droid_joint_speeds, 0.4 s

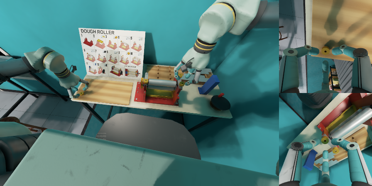R joints 120 34 -110 113 -97 95 -159, 437 -144 186, 0 0 -100, 92 39 0, 37, tips 0 -26 147, 23 13 147, -22 13 147. L joints 108 82 -118 119 -122 96 -40, 360 439 37, 0 0 -100, 68 -73 0, 38, tips 0 27 132, 23 -13 133, -24 -14 133. Torso joints 311. Base. Camera 95 14 514, 56 10 -82, 18 -98 0

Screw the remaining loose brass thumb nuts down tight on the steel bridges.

[0.00, 0.00, 0.00, 0.00, 0.00, 0.00, 0.00, 0.74, 0.000, 0.000, 0.000, 0.000, 0.000, 0.000, 0.000, 0.000, 0.000, 0.04, -0.03, -0.19, -0.02, 0.02, -0.18, 0.09, 0.73, 0.000, 0.000, 0.000, 0.000, 0.000, 0.000, 0.000, 0.000, 0.000, 0.001, 0.000, 0.000, 0.000]
